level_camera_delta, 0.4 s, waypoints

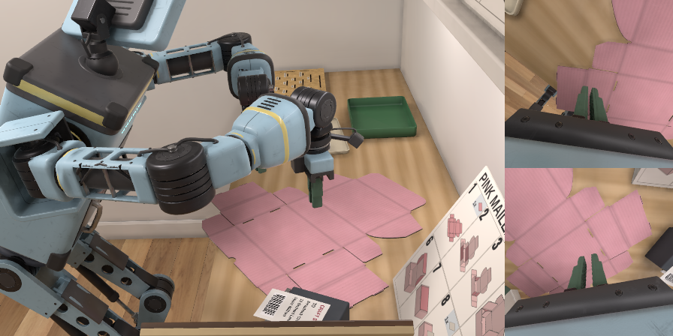R 80 625 981, 0 100 0, 20 0 -98, 11. L -36 673 1228, 0 100 1, 47 1 -88, 6. Base. Camera 764, -4 48 88, 100 8 0

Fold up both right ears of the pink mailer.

R520571452500492500489 L499541471499494499494 B500500500
